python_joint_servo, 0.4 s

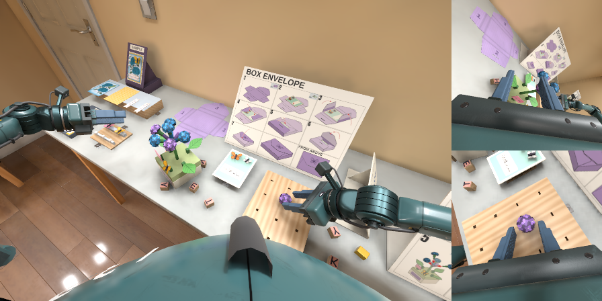R joints 53 67 -89 126 -139 34 26, 387 -160 74, 42 49 -77, 75 -66 -1, 42. L joints 47 71 -58 74 -25 53 -42, 548 369 209, 54 -78 -33, -40 -58 72, 46. Torso joints 465. Base. Head 5 48. Camera 108 7 572, 67 6 -74, 9 -100 0
right.servo_j([0.919, 1.172, -1.558, 2.197, -2.428, 0.599, 0.448])
right.gripper.move(0.042)
left.servo_j([0.816, 1.232, -1.011, 1.296, -0.440, 0.920, -0.733])
left.gripper.move(0.046)
torso.move(0.465)
base.move(0.000, 0.000, 0.000)
head.move(0.087, 0.830)

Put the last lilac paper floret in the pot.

right.servo_j([0.886, 1.098, -1.551, 2.127, -2.471, 0.595, 0.468])
